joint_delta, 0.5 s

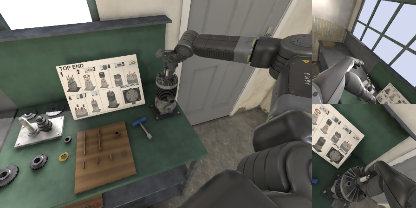R joints 106 69 -114 92 71 -52 44, 532 -437 1050, 0 0 -100, 98 -21 0, 1, tips 12 36 123, 16 59 124, 6 45 63, -10 43 56, -22 41 51. L joints 75 116 -16 131 103 -66 107, 280 350 1432, 71 -55 -43, -63 -78 -3, 96, tips 15 12 123, 21 -106 124, 4 -106 125, -13 -107 122, -28 -104 102. Torso joints 376. Base. Head -34 45. Camera 57 -46 1470, 58 -39 -71, -55 -83 0

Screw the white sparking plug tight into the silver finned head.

R495472504512428421682499t511536480i507466481m500500500r500500500l500500500 L497499500499498501501500 B500500500 E500500
